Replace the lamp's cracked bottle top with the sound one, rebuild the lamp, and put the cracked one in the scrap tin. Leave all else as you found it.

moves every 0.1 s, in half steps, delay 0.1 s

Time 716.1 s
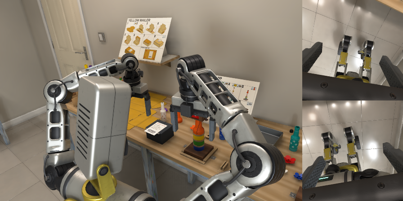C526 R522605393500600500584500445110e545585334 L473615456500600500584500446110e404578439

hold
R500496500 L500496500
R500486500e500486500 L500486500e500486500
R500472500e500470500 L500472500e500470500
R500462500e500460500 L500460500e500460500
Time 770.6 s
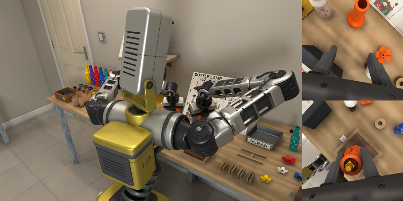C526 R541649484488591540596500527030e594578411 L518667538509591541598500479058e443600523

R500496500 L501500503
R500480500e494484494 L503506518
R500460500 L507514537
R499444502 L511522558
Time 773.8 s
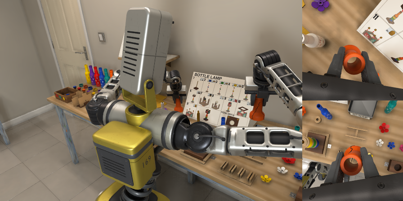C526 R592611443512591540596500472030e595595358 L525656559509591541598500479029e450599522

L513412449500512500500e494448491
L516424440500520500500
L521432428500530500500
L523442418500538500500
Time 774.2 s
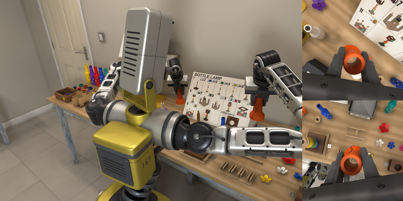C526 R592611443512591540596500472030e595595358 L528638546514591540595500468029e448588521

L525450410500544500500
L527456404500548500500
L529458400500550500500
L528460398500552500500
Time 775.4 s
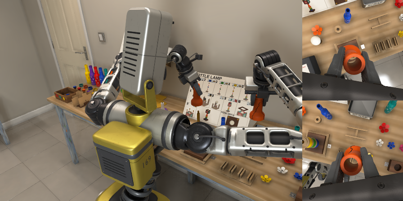C526 R592611443512591540596500471030e595595358 L543612484540591513528501404029e459575513

hold
hold
hold
hold
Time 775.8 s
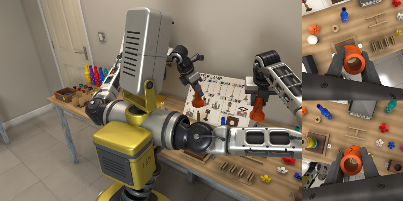C526 R592611443512591540596500472030e595595358 L544612482540591512529500404029e461575512

L500514500e497500501
L500532500e497508505
L500548500e499518509
L500558500e503524511
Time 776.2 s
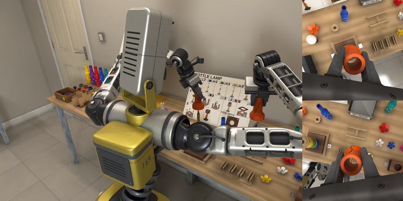C526 R592611443512591540596500471030e595595358 L544617482540591512529500404029e460575512

L500564500e502528513
L500564500e503528511
L498564499
L498564499
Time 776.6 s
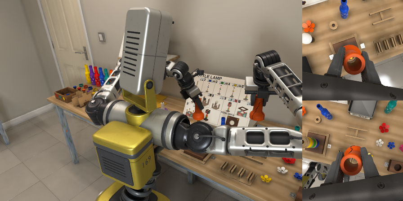C526 R592611443512591540596500472030e595595358 L544631482540591512529500404029e461581515

L500562500
L500558500
L501546498
L500532500
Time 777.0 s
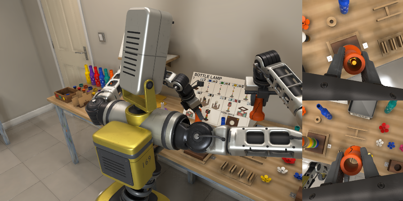C526 R592611443512591540596500472030e595595358 L544644482540591512529500404029e462588516

L498522499
L498518499
L500512500
hold
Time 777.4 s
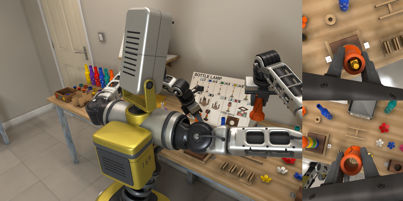C526 R592611443512591540596500472030e595595358 L544649482540591512529500404029e463591517

hold
hold
L500498500498500499529
hold
L500500500500500500500
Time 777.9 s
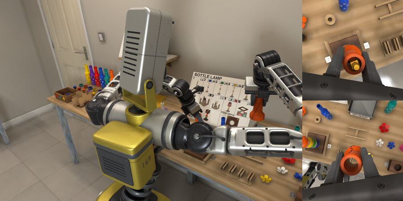C526 R592611443512591540596500472030e595595358 L544649482541591512529500404047e463591517

hold
L494488499
L484466495
L474442493
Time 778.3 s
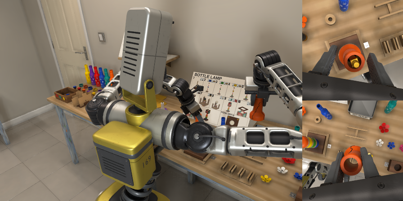C526 R592611443512591540596500472030e595595358 L543647482541591512529500404058e463590517

L463424491
L454426502499498502500
L446444523497494505500
L439470545496490507500
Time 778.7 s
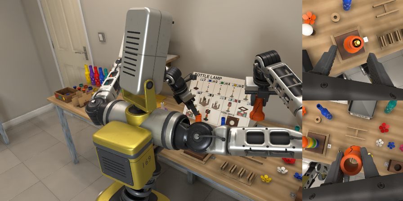C526 R592611443512591540596500472030e595595358 L534632482540591512530500405058e455583517

L434492565495488508500e422502513
L431506577494486510540
L429510581493484512540
L429510581493484512540
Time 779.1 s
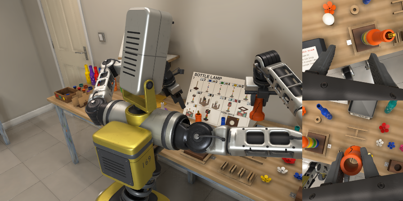C526 R592611443512591540596500472030e595595358 L520631496533594512539498408079e439583520

L430508579494486510515
L430508579494486510500
L429508581493484512500e440512491
L429508581494484513500
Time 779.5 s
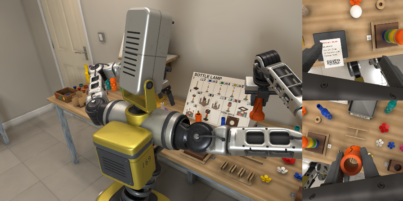C526 R592611443512591540596500472030e595595358 L505632514524597509549496413110e422589521

L430508579495484511500
L430508579494484510500
L430508579494484510500
L430508579494486510500
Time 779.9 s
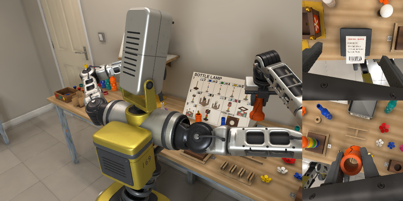C526 R592611443512591540596500472030e595595358 L489634532515599507560496420110e411592519

L430508579494486510500e479502492
L428508578495484511500
L430506579495484511500
L434516572494486510500
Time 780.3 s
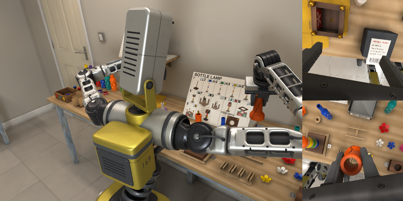C526 R592611443512591540596500472030e595595358 L474636549507600503569498427110e406593517

L444528564495488508500
L460548546497492508500
L477570526500496504500
L491576511
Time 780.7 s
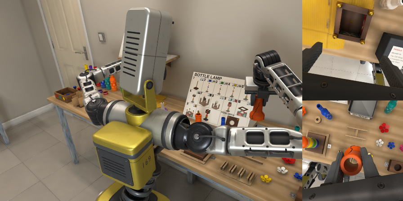C526 R592611443512591540596500472030e595595358 L463644562500600500574499433110e406596517

L498566503
L501542498
L501516498500498500500
L500502500
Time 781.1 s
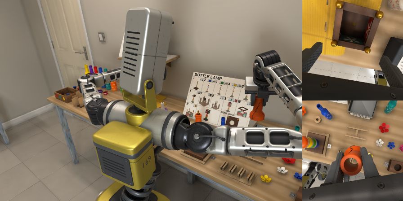C526 R592611443512591540596500471030e595595358 L462656562500600500574500433110e406601518

hold
hold
L510516511
L519534523
L523546528e537510516
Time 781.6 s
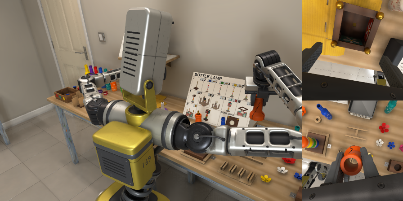C526 R592611443512591540596500472030e595595358 L464658564500600500575500434110e409602519

L520546524e534510514
L512544515e523514509
L504540505e510514504
L502536501
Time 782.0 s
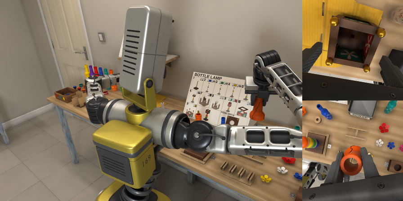C526 R593611443512591540596500471030e595594358 L467667568500600499575500434110e414604521

L500534500
L500534500
L500532500
L500518500
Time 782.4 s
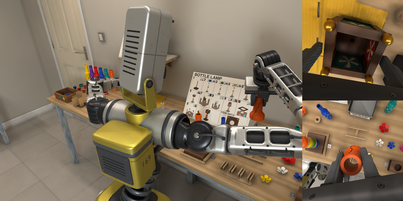C526 R592611443512591540596500471030e595594358 L467675568500600500575500434110e414607521

L498506499500500500490
hold
hold
hold
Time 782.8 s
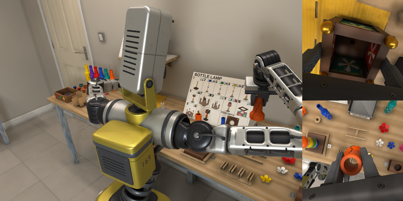C526 R592611443512591540596500471030e595594358 L467677568500600500575499434103e415608521

L500498500502500501495
hold
L500496500
L500480500
L502456501500496500500
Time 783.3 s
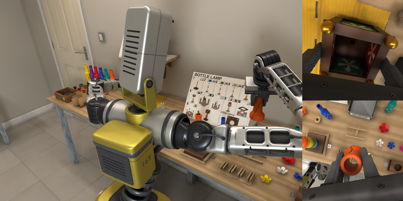C526 R592611443512591540596500472030e595594358 L467677568500600500575500434103e414608521

L502430501500486500500
L500410500500474500500
L500396500500464500500
L500390500500460500500
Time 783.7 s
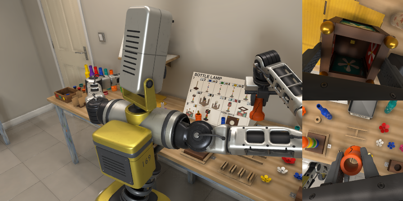C526 R592611443512591540596500471030e595594358 L467664568500600500581500442103e413603521

L500390500500460500500e507456497
L500390500500462500500e509452494
L501390498500462500500
L505392496500460500500
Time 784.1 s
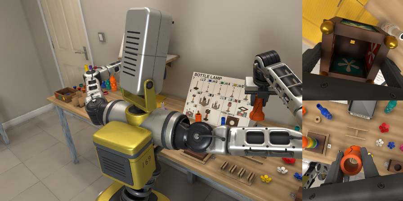C526 R592611443512591540596500472030e595595358 L467640568500600500595500469103e414594520

L512404489500462500500
L520418479500466500500
L528436466500468500500
L540450454500470500500e512466491
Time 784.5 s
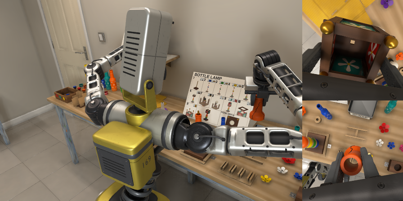C526 R592611443512591540596500472030e595595358 L470619566500600500600500497103e419585519

L553466441500474500500e512466491
L562480430500476500500e514474492
L566492423500478500500e518482497
L571498419498478499500e524484499
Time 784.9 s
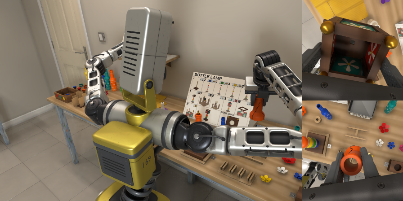C526 R592611443512591540596500471030e595595358 L480611553500600501598500518103e422579518

L572498418498478499500
L572498418500478500500
L572498418500478500500
L573498416500478500500
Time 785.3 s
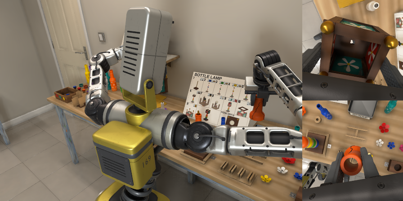C526 R592611443512591540596500471030e595595358 L496611535500600500594500534103e429575517

L572498418498478499500e554476489
L572498418498478499500e559474485
L572500418500478500500e564476481
L572498418501480498500
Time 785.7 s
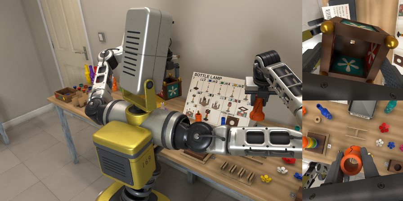C526 R592611443512591540596500471030e595595358 L511611517500600500587500549103e441570515

L572498418500480500500
L572498418500478500500
L572498418500478500500
L570498421501478498500
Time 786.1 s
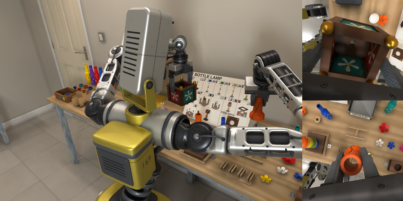C526 R592611443512591540596500471030e595595358 L527611498499600500578500562103e457566509

L560502429499482497500e561488458
L548508445498486499500e547492466
R500498500 L528518470500492500500
L509526489
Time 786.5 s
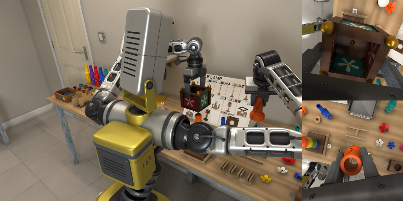C526 R592611443512591540596500471030e595595358 L540612483500600500569500573103e471564500

L500518500
hold
hold
hold
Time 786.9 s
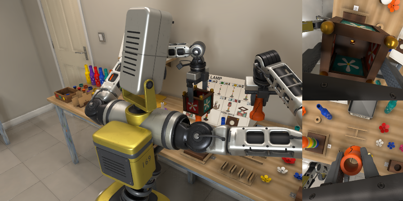C526 R593611443512591540596500471030e595595358 L542616481500600500568500573103e472565500

L498502499
L498506499500498500500
L500510500
L500510500
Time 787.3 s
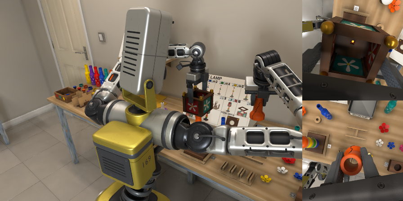C526 R593611443512591540596500471030e595595358 L541617481500600500567500574103e472565500

L500510500
L500508500
L500510500
L500510500
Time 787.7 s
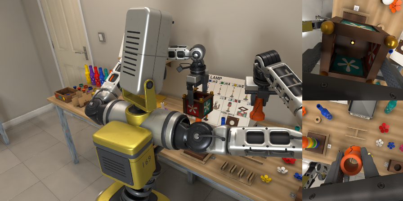C526 R593611443512591540596500472030e595595358 L541619481500600500567500574103e472566501

L500510500
L500508500
L498508499
L498506499
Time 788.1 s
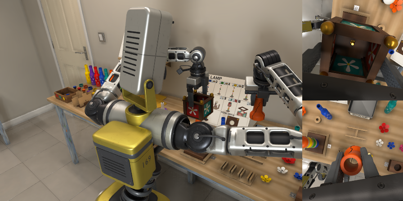C526 R593611443512591540596500472030e595595358 L541622481500600500567500574103e472567502

hold
L500500500
hold
L500500500500500500510
hold
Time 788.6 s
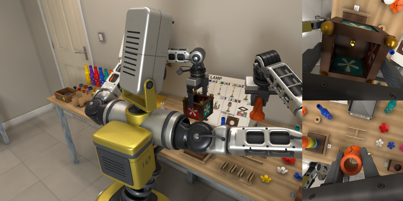C526 R593611443512591540596500472030e595595358 L541622481500600500567500574103e472568502

hold
L500482500
L500456500
L499430502500498500500
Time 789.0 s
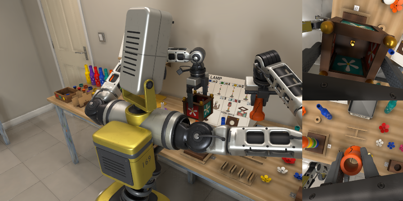C526 R593611443512591540596500472030e595595358 L541621481500600500567500574110e472567501

L499414506500496500500
L496432528500484500500
L491464556500466500500
L489488575500454500500
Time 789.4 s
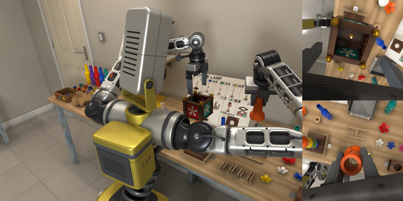C526 R593611443512591540596500471030e595595358 L541605484500600500563500578110e471562498

L488498584500450500465
L488500584500450500500
L487500586500450500500
L487502586502448501500e497504505
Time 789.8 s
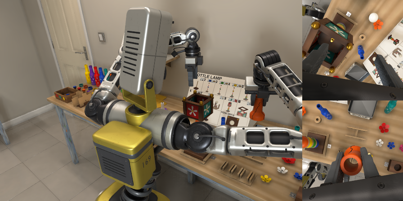C526 R593611443512591540596500472030e595595358 L539604501500600500531500595076e468563501

L488502584502448501500
L490508576500450500500
L491520567500450500500
L491538556502448501500
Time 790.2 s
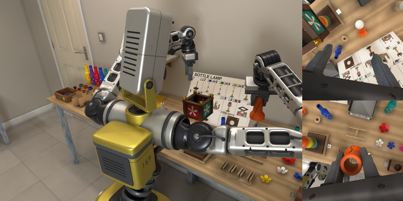C526 R593611443512591540596500471030e595595358 L536604519500600499492501600075e468565503

L493550542502448501500
L496568528501450498500
L498582515501450498500
L499594506500448500500
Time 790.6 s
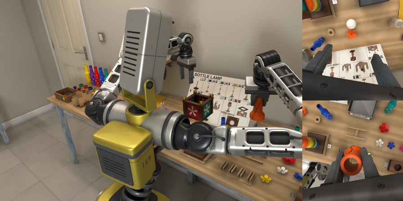C526 R593611443512591540596500472030e595595358 L535615529500600500455500589075e467570506

L501598503500448500500
L502600501500448500500e499526513
L500600500500448500500e503526511
L500598500500450500500e508530510
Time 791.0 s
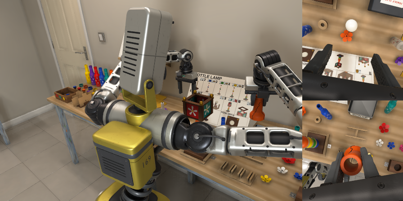C526 R593611443512591540596500472030e595595358 L535637530500600500424500565075e466576511

L499596502500450500500
L500580500500458500500
L500558500502470501500
L500532500502484501500
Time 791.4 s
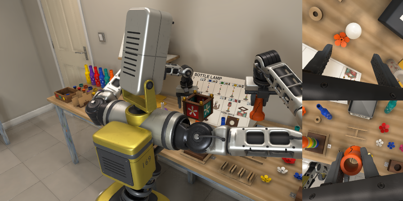C526 R593611443512591540596500472030e595595358 L535657530500600499406500534075e468583512

hold
hold
hold
hold
L496520488498500499487
